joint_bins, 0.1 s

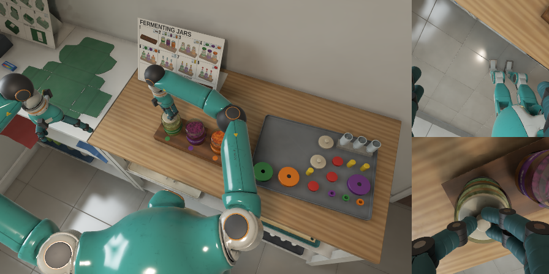R joints 99 30 -69 65 -89 96 17, 545 -35 149, -1 0 -100, -78 -62 1, 6, tips 0 -12 145, 12 9 145, -12 13 146. L joints 113 81 -69 102 -63 109 -38, 397 272 340, 0 0 -100, 0 -100 0, 126, tips 0 75 145, 12 -74 147, -12 -74 147. Torso joints 479. Base. Camera -73 -181 1088, 46 1 -89, -11 -99 -7

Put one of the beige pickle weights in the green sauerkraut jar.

127 128 127 129 127 127 128 0 128 128 128 128 128 128 128 128 128 128 128 128 128 128 128 128 255 128 128 128 128 128 128 128 128 128 128 128 128 128
